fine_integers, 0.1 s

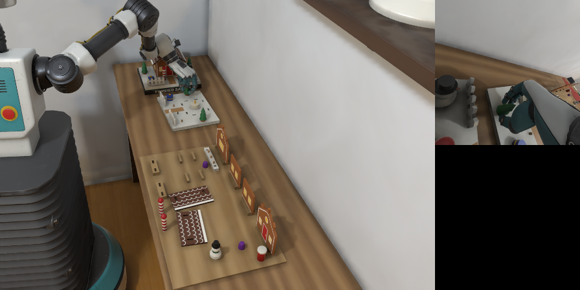R 438 -585 42, -7 -2 -100, -51 -86 5, 22, tips 15 28 124, 24 65 125, 6 65 126, -10 43 56, -22 42 51. Base. Camera -1159 -509 955, 79 -11 -60, -11 -99 3
43791,-58515,4246,29923,-8305,-962,2182,1506,2794,12440,2403,6470,12485,601,6481,12562,-996,4279,5609,-2175,4159,5070,0,0,0

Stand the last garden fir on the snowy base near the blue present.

43842,-58533,4248,29917,-8294,-949,2434,1513,2780,12433,2311,6549,12491,602,6787,12565,-995,4079,5809,-2175,4059,5170,-15,8,3
